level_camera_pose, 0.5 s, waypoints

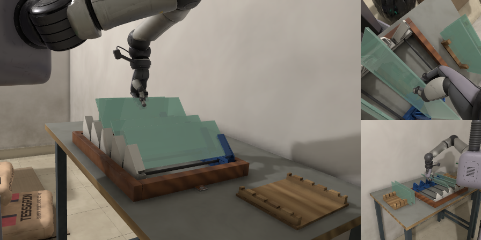R -103 170 933, 38 72 -58, -31 69 65, 0, tips 12 33 103, 20 42 105, 5 44 105, -8 36 47. Base. Camera 1113, 2 22 98, 100 -7 0
R474542483538572442469569565000t500500500i500500500m500500500r500500500 B500500500

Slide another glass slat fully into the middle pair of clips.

R476545481538571442469570565000t509544465i490473481m498476482
